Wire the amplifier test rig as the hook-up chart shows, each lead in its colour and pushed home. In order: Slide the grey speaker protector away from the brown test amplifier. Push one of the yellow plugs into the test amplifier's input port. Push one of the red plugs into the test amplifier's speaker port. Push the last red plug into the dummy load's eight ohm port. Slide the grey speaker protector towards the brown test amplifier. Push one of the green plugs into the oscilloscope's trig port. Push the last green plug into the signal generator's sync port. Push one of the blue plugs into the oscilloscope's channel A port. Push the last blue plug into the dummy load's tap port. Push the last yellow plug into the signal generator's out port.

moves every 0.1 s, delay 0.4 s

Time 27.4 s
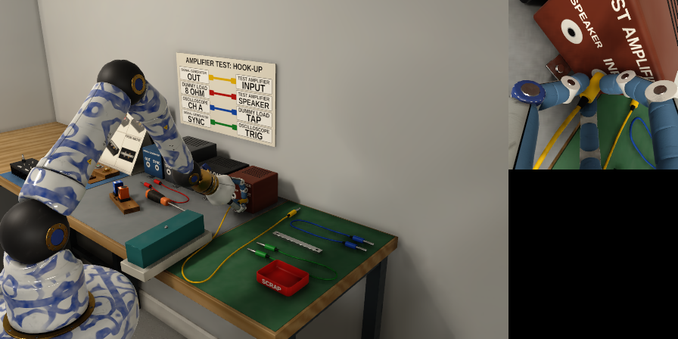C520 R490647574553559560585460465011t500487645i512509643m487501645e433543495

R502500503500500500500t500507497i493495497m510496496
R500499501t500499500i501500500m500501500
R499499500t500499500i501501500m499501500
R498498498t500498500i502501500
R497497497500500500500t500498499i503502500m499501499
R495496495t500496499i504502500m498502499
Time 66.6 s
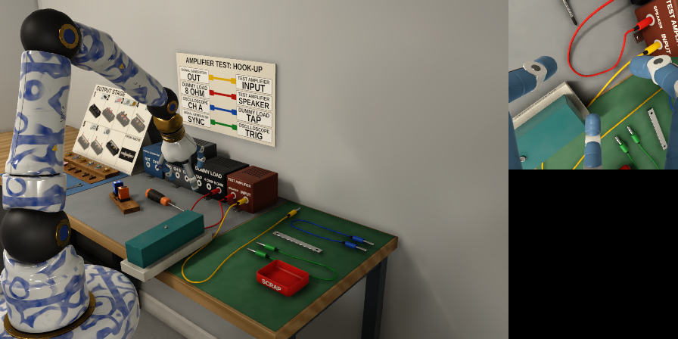C520 R455617548514591540598493482077t500454646i540523646m460523646e412518465

R496502467498516504500
R497502477498511503500
R498502485498507502500
R499501493
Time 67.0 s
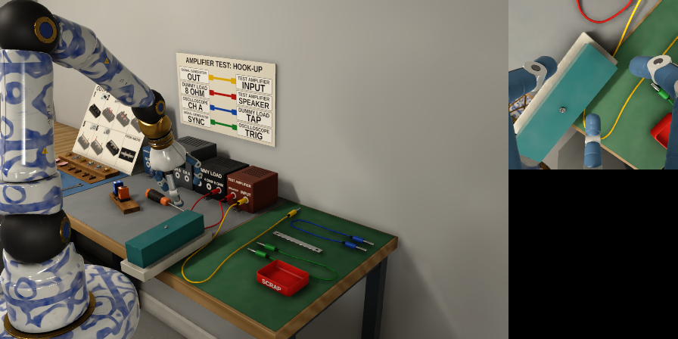C520 R453618527518594530588498453077t500454646i540523646m460523646e409514450

R499500498
hold
hold
R501505500
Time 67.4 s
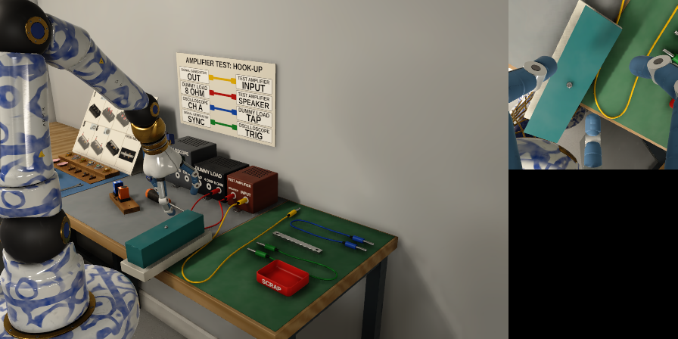C520 R452618518518595526581500441077t500454646i540523646m460523646e409513442

R501512501500501499500
R501521501
R501528502
R501531502
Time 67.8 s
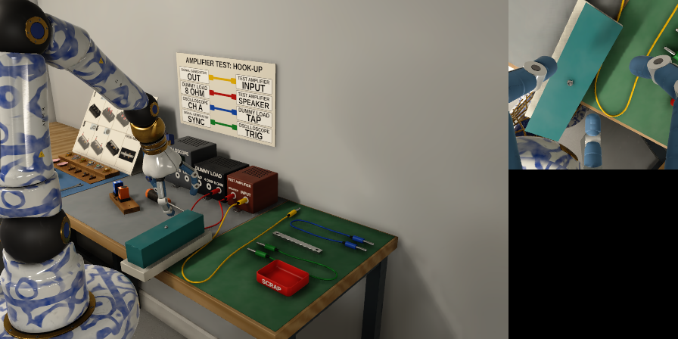C520 R451618518518595525580500440077t500454646i540523646m460523646e409512442

R501530502
R502528502
R503525502
R503518502
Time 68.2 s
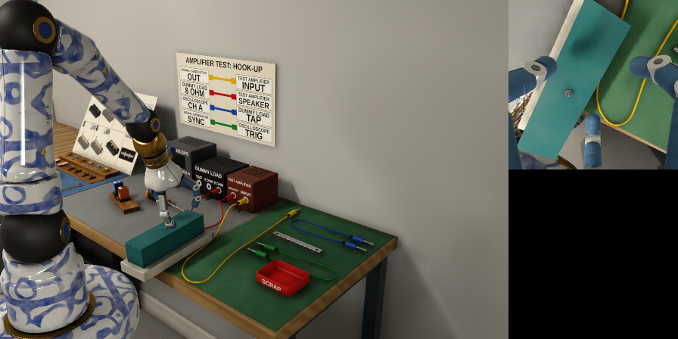C520 R452629518519595525580499440077t500454646i540523646m460523646e409513450

R502511501
R501505500t500504500i496498500m504498500
R500502500t500507499i492495499m508495499
Rt500511499i488493498m512493498
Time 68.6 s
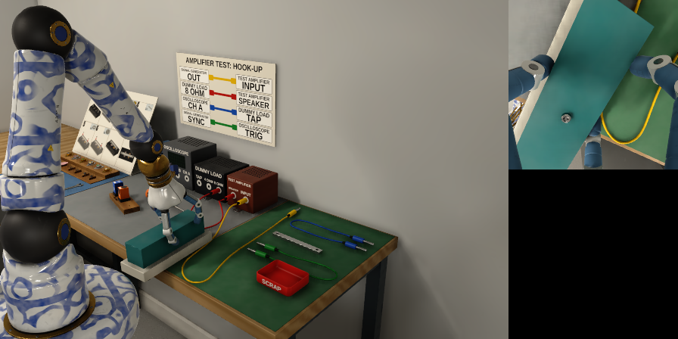C520 R453640519519595525580499440079t500451646i540523646m460523646e411516461

Rt500513498i487492497m513492497
Rt500523495i480486493m520486493
Rt500531492i475481489m525481489
Rt500532491m521480490
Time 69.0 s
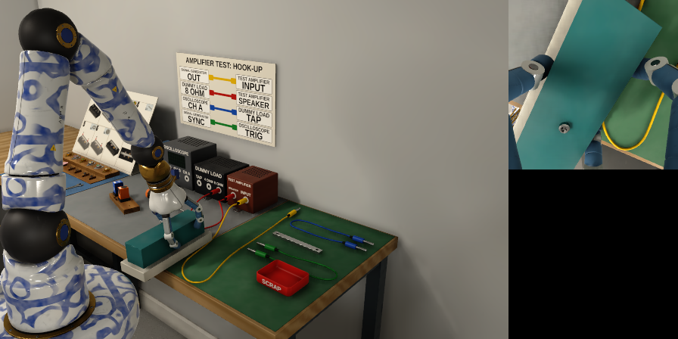C520 R453642519519595525580500440075t500451646i537522646m462522646e412517464

Rt500537489i482478490m518478491
R501499501t500535490i487477491m513477491
R503499502500501500500t500534491i489477492m512477492
R506499505
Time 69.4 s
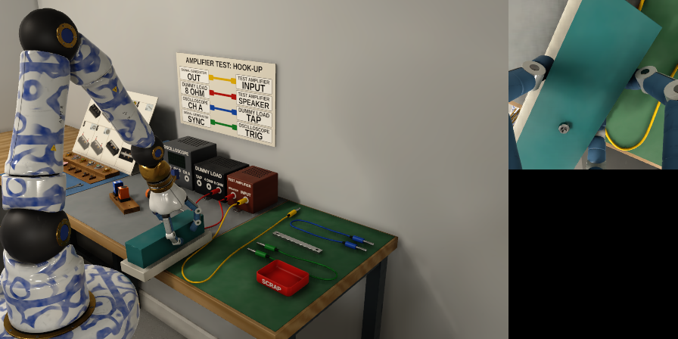C520 R453642519519595525580500440056t500453646i522520644m477520643e412517464

R509499507500501500500i491476492m511476491
R514499511500502500500
R515500512500503500500t500535490i494476493m510477492
R517500513501503499500
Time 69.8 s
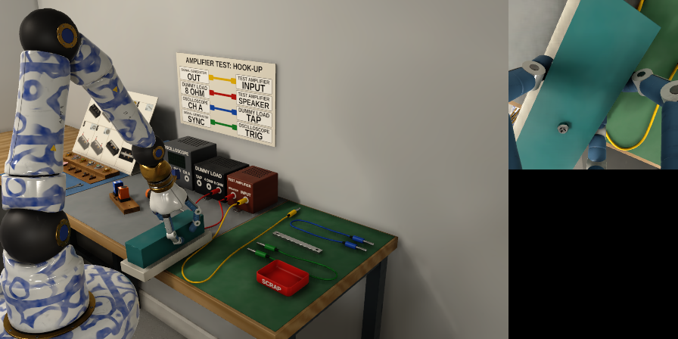C520 R453642519519595525580500440055t500452646i520519643m478520644e412517464

R517500513501503499500i497476493m510477492
R518500513501503499500i498476494m509478493
R518500513501503499500i500475494
R518500514501503499500i484484490m523486488
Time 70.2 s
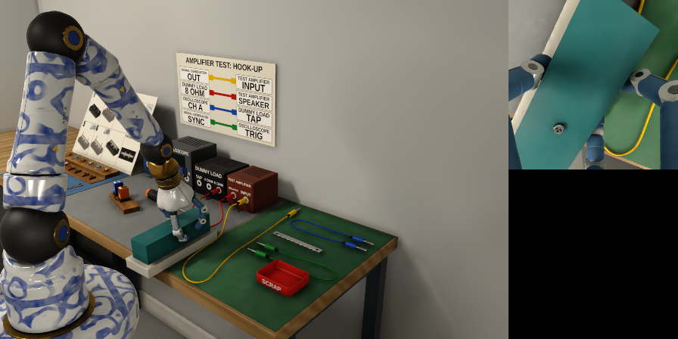C520 R457642523519595524579500438054t500450647i519518643m476517644e414519467

R521500517501504499500
R521500518501504499500i492486493
R521499516501504499500i501487498m513486492
R521499515501504499500
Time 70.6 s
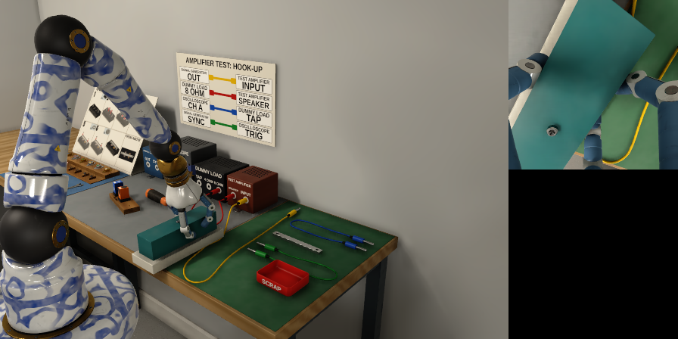C520 R462642527519595523577500437052t500448646i514516642m475514644e416521471

R521499515501505499500
R520499513
R518499511501504499500
R516500508501504499500
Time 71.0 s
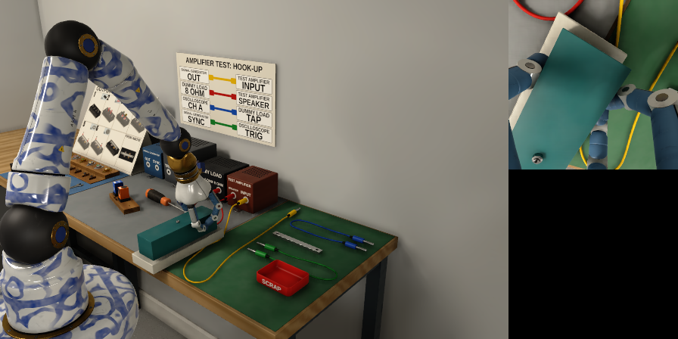C520 R467642532520595522576500435042t500448646i501516636m488516640e418523475

R514500506
R511500503
R510500502t500530494i501494499m508492495
Rt500510499i501497500m502496499
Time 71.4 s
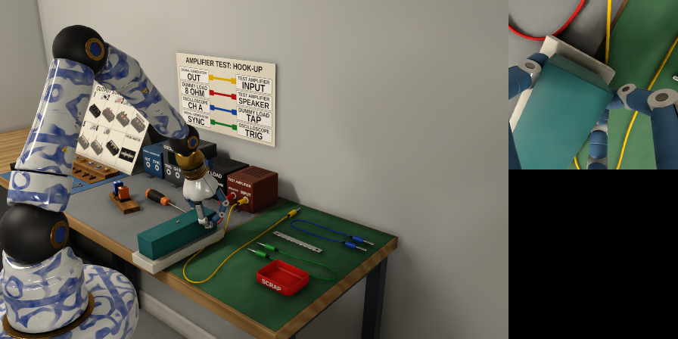C520 R471642536520595522575500433042t500448646i501516636m488516640e420525479

Rt500499500i501500500m499500500
R508500501t500499500i501500500
Rt500501500i502502500m498502500
Rt500501500m497502500
Rt500498500i509504503m492504502
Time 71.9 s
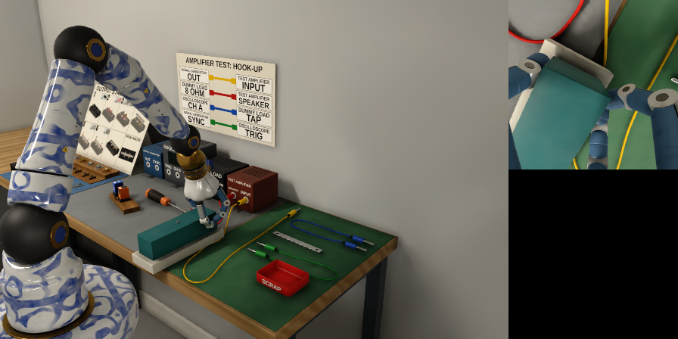C520 R472642537520595523574500433043t500448646i501516636m488516640e421526479

Ri521504508m483506505
Rt500500501i528507509m479506505
Ri526505507m482504504
R500499500i518503504m489502502
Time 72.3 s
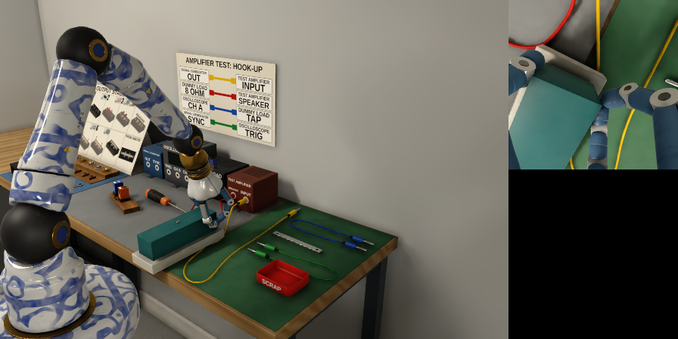C520 R474642537521595522573500431048t500442646i503516636m486516640e421526480

R500494500i511501502m494501501
R500486500t500502500
R499475499i503500500
R499466498t500502500
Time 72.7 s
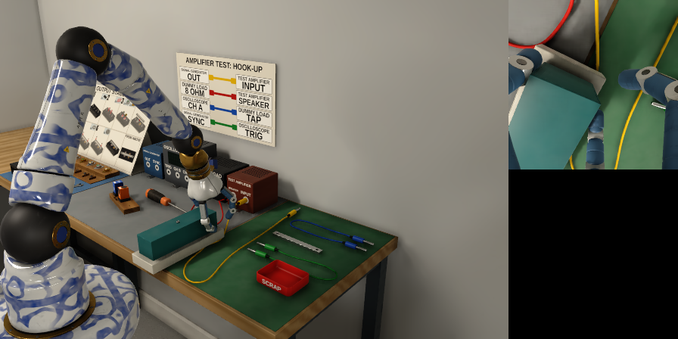C520 R474642537521595522572500431071t500440646i525522644m469522645e420526480

R497463496m499500500
R496464496
R497472496t500502500
R498482497t500503500
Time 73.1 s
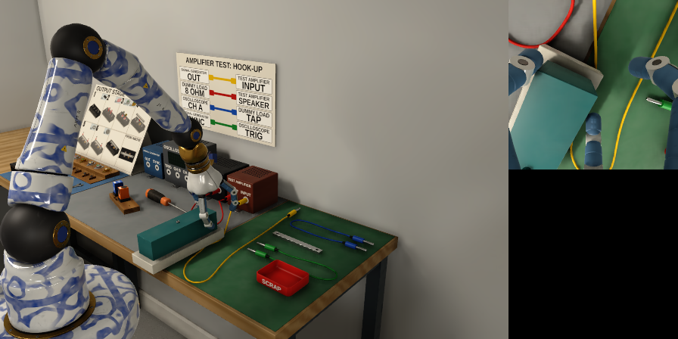C520 R474636537522595522572500431084t500441647i539523647m461523647e418524477

R499491499t500504500
Rt500504500
Rt500505500
Rt500505500
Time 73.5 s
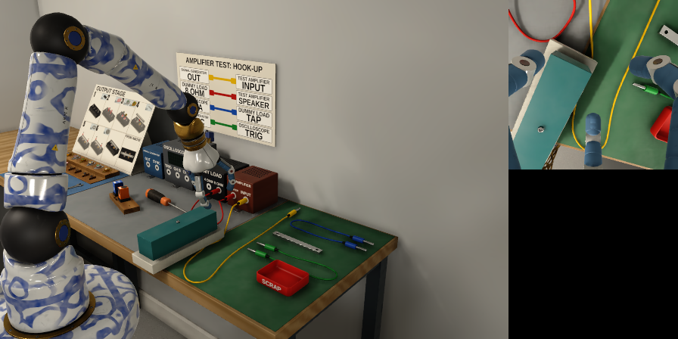C520 R473622535522595523573500431084t500443647i540523647m460523647e414519468

Rt500505500
R498501498t500504500
R494502494
R487503488499500501500
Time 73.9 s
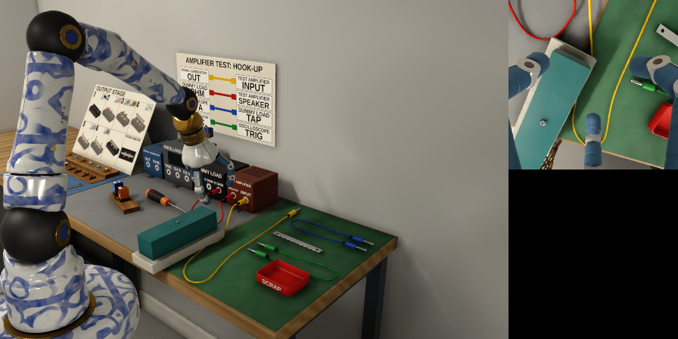C520 R472619535522595522572500431081t500448647i540523647m460523647e414519467

R478504482498499502500
R472507476498499502500
R469508473498499502500
R470511473497499503500
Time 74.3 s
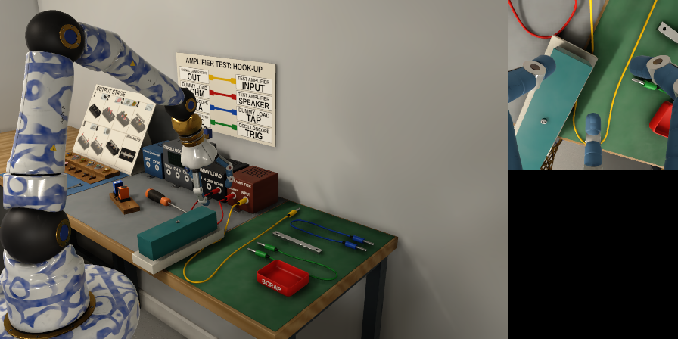C520 R471620534521595522572500431077t500453647i540523647m460523647e414518466

R474517476
R480523481
R485528486499500501500
R492529492
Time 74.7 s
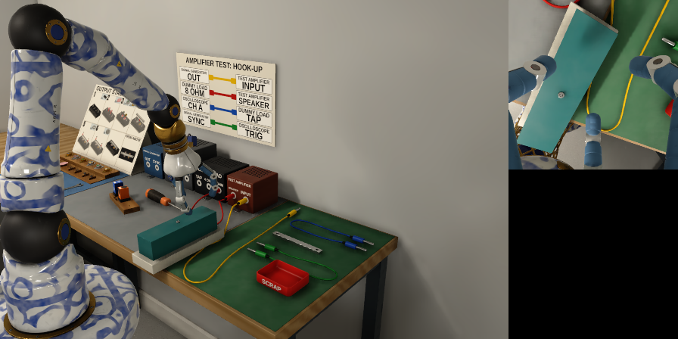C520 R460623524519596520573500432077t500453647i540523647m460523647e411515457

R496528496
R499523498
R500517499t500502500
R501510500
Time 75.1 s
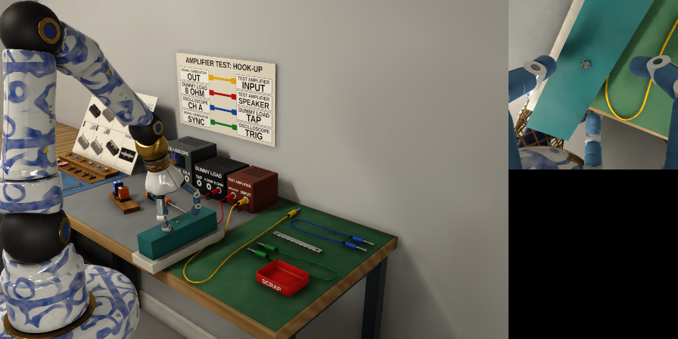C520 R451632516517597518574500432077t500453647i540523647m460523647e410514455

Rt500503500
hold
Rt500504499
Rt500501500i496497500m504497500
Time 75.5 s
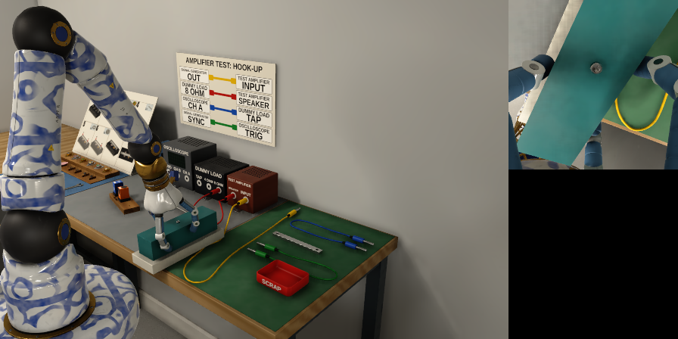C520 R450642515517597518574500432078t500452647i540524647m460524647e411517463

Ri491494500m509494500
Rt500500499i500499500m510494500
Rt500501500i500499500m503497500
Rt500513498i489493497m508493497
Rt500524495i475484491m520486492
Rt500532491i467479484m530480485
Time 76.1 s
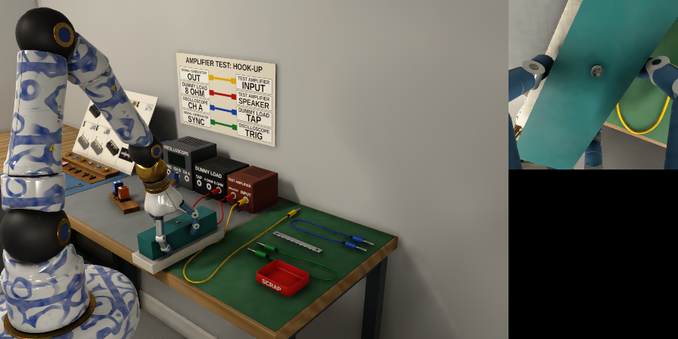C520 R450643515517597518574500432075t500451647i538522647m462522647e411517463

Rt500532491i475480487m525480487
Rt500536489i483478490m518478489
R499499500t500533491i490477493m511477492
R500498500499500500500i482481490m518481490
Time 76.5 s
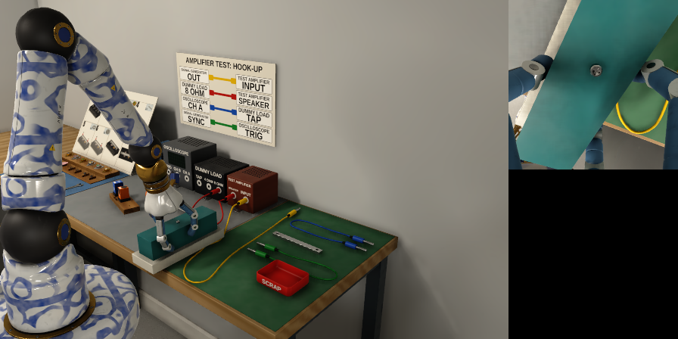C520 R450643515517597518574500432065t500452646i530521646m469521646e411517464

R500495501498500502500
R501493502497500503500
R502491502497500503500i487480490m513480490
R502489502498500503500
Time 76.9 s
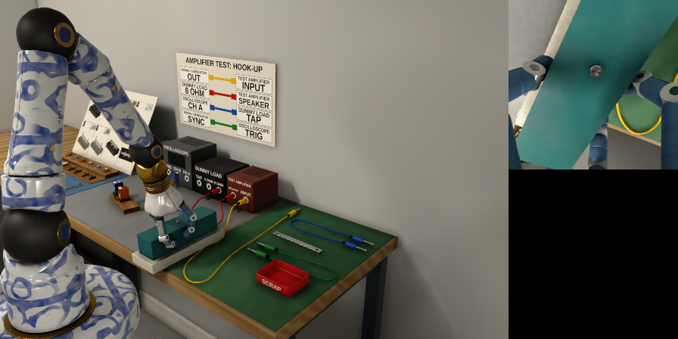C520 R450643515516597518574500432052t500453646i519520643m481520643e411517463

R502488503498500503500i487481490m513481490
R501489502498500502500
R500491501
R500493500
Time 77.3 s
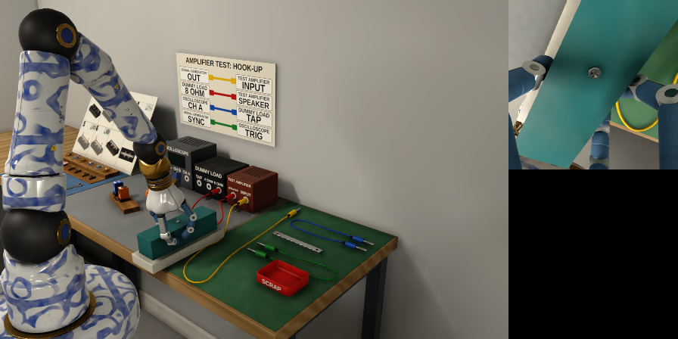C520 R450643515513598514574499433048t500452646i514520642m486520642e412518465

R500488499
hold
R499492499501501501500
hold
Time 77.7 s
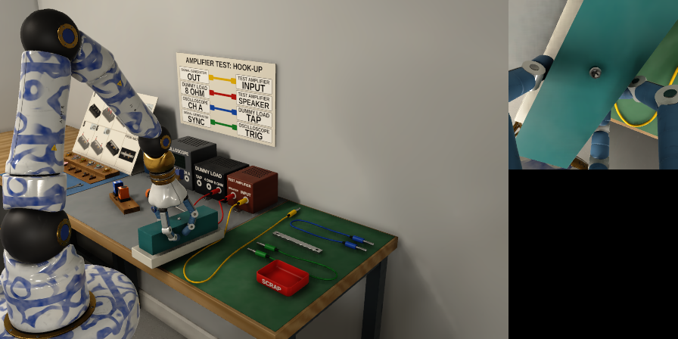C520 R451641516511599510574499433048t500452646i512520642m486519642e412518465

hold
R501494501
R504494503
R507494506
